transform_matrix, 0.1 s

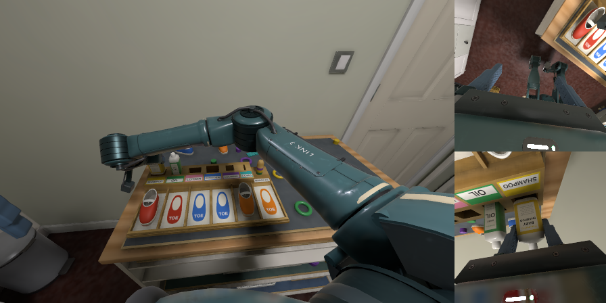R 600 19 117, 68 -22 -70, 31 95 0, 48. L 330 237 252, 0 0 -100, 0 -100 0, 110. Base. Camera 109 -37 459, 73 -35 -59, -43 -90 0
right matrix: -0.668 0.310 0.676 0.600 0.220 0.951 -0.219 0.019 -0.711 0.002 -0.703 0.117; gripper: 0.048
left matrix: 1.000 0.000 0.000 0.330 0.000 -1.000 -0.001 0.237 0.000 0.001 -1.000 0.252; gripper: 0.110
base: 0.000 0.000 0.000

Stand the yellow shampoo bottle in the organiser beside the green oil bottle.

right matrix: -0.667 0.310 0.677 0.600 0.219 0.951 -0.219 0.019 -0.712 0.002 -0.702 0.112; gripper: 0.041
left matrix: 1.000 0.000 0.000 0.329 0.000 -1.000 0.000 0.237 0.000 0.000 -1.000 0.252
